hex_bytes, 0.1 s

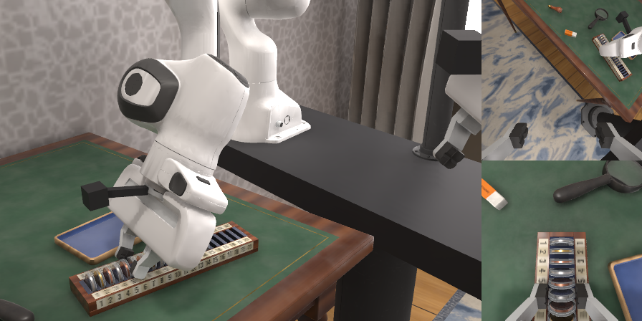R -143 398 619, -45 84 -32, -58 -1 81, 31. L 189 182 398, -59 81 3, -12 -13 98, 80. Camera 435, 0 38 92, 100 0 0

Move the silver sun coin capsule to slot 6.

8008008008008008001D3800800800800800800000
